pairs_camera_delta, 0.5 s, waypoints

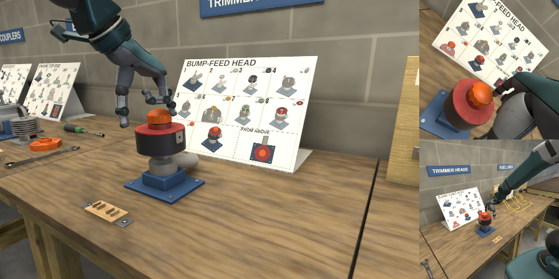R -115 -44 500, 2 96 29, 70 -22 68, 59, tips 15 0 125, 14 105 122, 6 44 74. Base. Camera 263, -2 -96 -29

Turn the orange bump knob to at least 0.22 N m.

position x=-36 y=+0 z=+5 rotation rx=-0.1 ry=-4.1 rz=-1.2 grip=-10 thumb thumb_x=+0 thumb_y=+0 thumb_z=+0 index index_x=+1 index_y=-20 index_z=+4 middle middle_x=+0 middle_y=+0 middle_z=-1 | base forward=+0 left=+0 turn_left=+0.0
